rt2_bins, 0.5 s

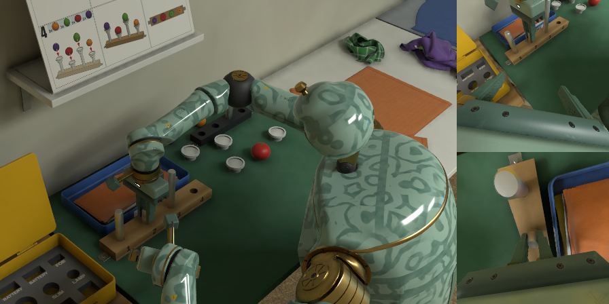R 575 -87 55, -1 0 -100, 88 -47 0, 19. L 469 122 133, 34 -65 -68, -94 -22 -26, 110. Base. Camera 172 1055 1172, 15 -78 -60, -97 -24 7

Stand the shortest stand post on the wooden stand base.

0 128 128 116 128 128 128 254 128 128 128 128 128 128 0 128 128 128
